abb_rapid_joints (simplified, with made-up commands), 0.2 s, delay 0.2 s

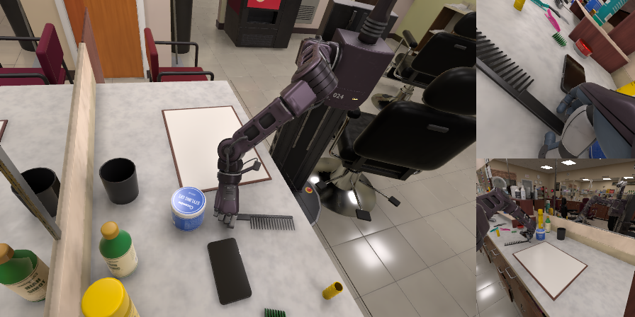R joints 104 7 142 80 111 46 66, 566 -355 -2, 0 0 -100, 99 14 0, 20, tips 14 16 90, 14 61 91, 5 37 62, -8 33 56, -18 33 50. Torso joints 624. Camera 939 -402 622, -70 6 -71, -8 98 17
MoveAbsJ [104.1,6.7,141.9,80.5,111.2,45.7,65.9], v10, fine, tool0;
g_MoveTo 19.9;
Set_thumb [13.8,16.3,90.1];
Set_index [13.8,61.2,91.3];
Set_middle [4.8,36.6,62.2];
Set_ring [-8.4,33.4,55.7];
Set_little [-17.9,33.1,50.1];
Set_torso [624.1];

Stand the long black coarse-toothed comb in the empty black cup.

MoveAbsJ [103.3,7.0,142.1,79.6,111.6,45.5,65.8], v20, fine, tool0;
Set_thumb [13.8,17.2,91.0];
Set_index [13.0,62.9,92.5];
Set_middle [4.5,36.6,62.4];
Set_ring [-8.5,33.0,55.4];
Set_little [-17.9,33.3,49.8];
